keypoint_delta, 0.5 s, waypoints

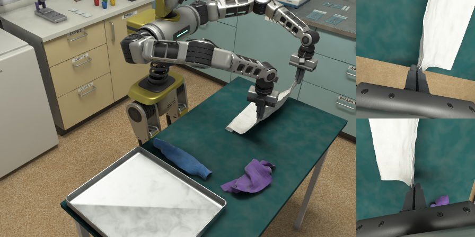R 339 866 1133, 5 100 5, 90 -2 -44, 2. L 565 866 1398, -4 100 -5, -76 0 64, 2. Base. Camera 1003, 0 62 79, 100 -1 0

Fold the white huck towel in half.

R465448528496500505503501499 L465448529495501504502501498 B500500500
